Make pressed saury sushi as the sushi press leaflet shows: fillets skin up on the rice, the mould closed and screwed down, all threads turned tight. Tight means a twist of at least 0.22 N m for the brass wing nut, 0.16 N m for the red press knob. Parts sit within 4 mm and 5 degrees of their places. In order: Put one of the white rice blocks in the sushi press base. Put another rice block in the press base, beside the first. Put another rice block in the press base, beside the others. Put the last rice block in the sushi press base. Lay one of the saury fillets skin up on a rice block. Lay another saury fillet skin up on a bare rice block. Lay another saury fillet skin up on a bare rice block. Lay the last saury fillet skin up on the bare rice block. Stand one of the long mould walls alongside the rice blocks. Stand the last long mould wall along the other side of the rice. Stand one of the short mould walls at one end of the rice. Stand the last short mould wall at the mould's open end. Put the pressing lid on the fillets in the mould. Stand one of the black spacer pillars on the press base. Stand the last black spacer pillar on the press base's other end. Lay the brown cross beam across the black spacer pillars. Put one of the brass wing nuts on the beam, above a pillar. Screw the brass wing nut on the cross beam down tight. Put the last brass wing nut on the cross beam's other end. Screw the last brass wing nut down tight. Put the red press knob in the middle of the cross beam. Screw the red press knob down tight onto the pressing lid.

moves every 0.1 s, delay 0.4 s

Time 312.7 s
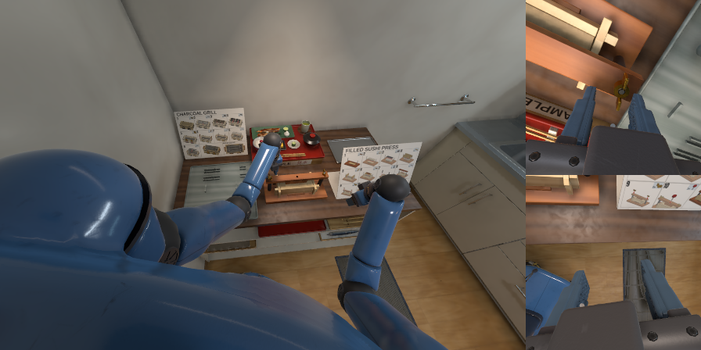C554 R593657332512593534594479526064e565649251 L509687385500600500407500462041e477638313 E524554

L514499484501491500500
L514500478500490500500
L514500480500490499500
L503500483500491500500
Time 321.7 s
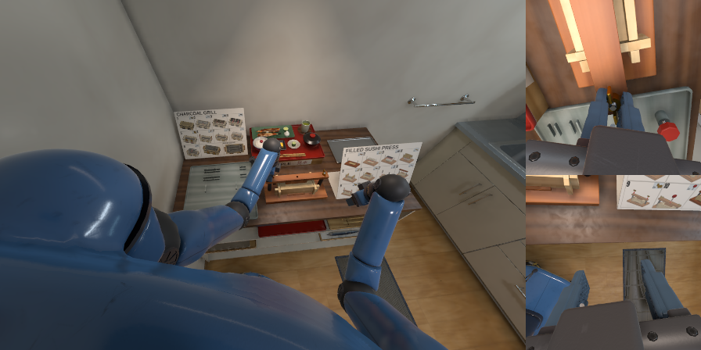C554 R593657332512593534594479526064e565649251 L508691380500600500468500405016e475641308 E524554

hold
L500500499500502500515
hold
hold
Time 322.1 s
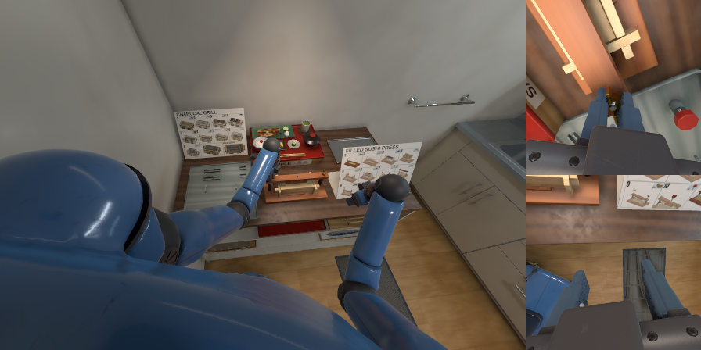C554 R593657332512593534594479526064e565649251 L508691380500600500450500413016e475641308 E524554

hold
hold
hold
L500487500
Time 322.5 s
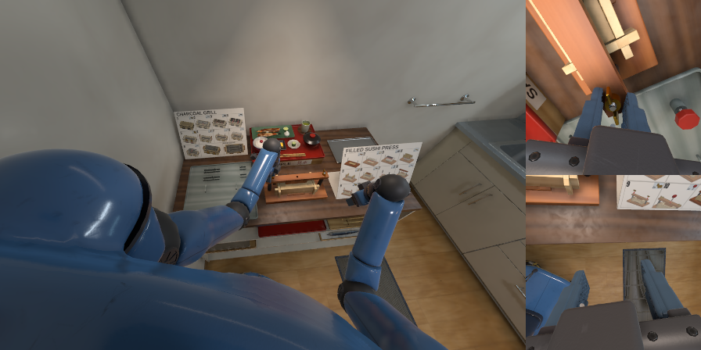C554 R593657332512593534594479526064e565649251 L508691380500600500449500414031e475641308 E524554

L498474499500497500526
L491470494502486499500
L482476487503474498500
L476492482501465498500
L473507479499460499500
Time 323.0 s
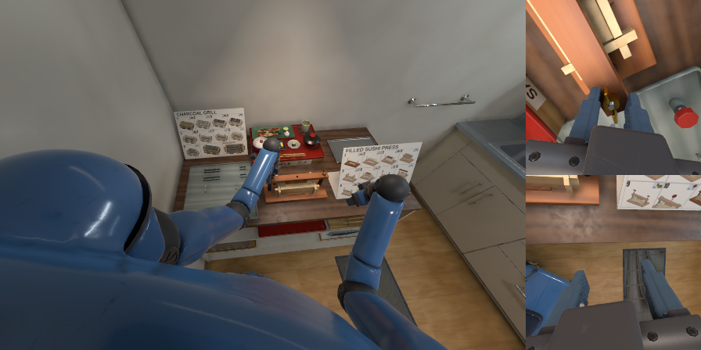C554 R593657332512593534594479526064e565649251 L508689380500600500448500415031e475641308 E524554

L471514478498458500500
L471515478498458500500
L472515479499458500500
L473514479499458500500
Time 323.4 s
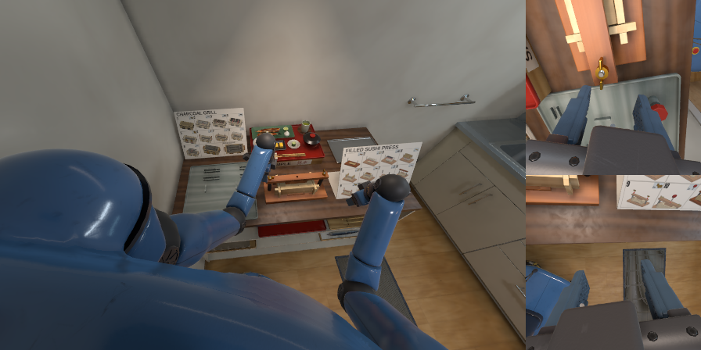C554 R593657332511593534594479526064e565649251 L502679375502600503481503402058e471645303 E524554

L472514478498458500500
L472515478498459500500
L474521480499462501500
L478527483499467501500
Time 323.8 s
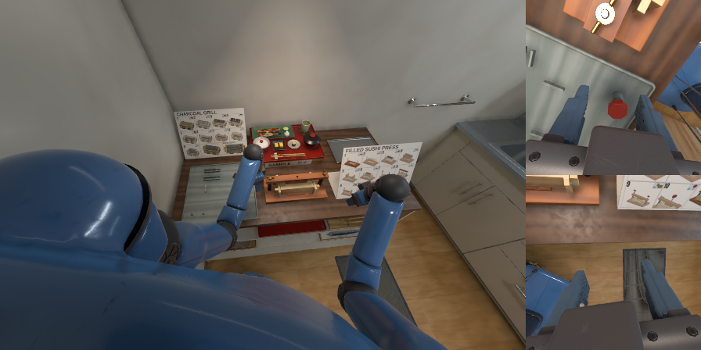C554 R593657332512593534594479526064e565649251 L489686365501600502544501410058e465650292 E524554

L487529489500480500500
L495526496500492500500
L499515499
hold
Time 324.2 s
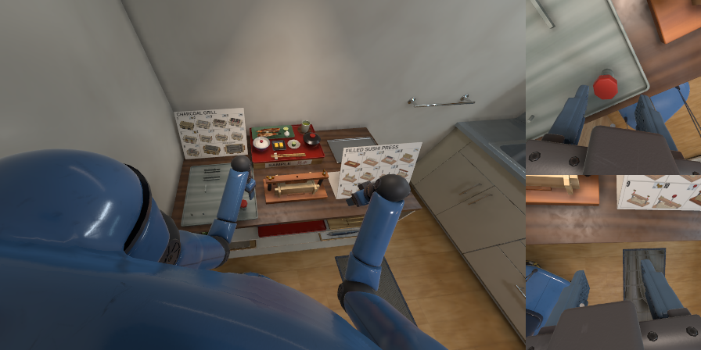C554 R593657332512593534594479526064e565649251 L477693356500600500588500453057e459654281 E524554

hold
hold
hold
L500500500
